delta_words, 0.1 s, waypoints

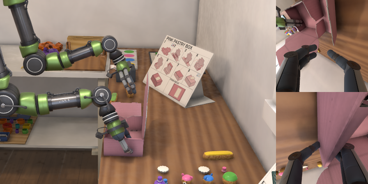R -7 796 1472, 45 85 26, -13 -23 96, 4, tips 0 -12 144, 12 10 146, -12 9 145. L -5 678 1811, 38 61 -69, 36 59 72, 26, tips 0 22 145, 12 -21 146, -12 -21 147. Base. Camera 1690, 1 36 93, 100 -3 0

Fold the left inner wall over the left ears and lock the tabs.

R down 2 tipaway 0 close 4t500517492i500489496m500482491 L right 4 down 3 away 30 tipnear 6 cw 4 tipleft 1 open 1t500501500i500499500m500500499 B500501500
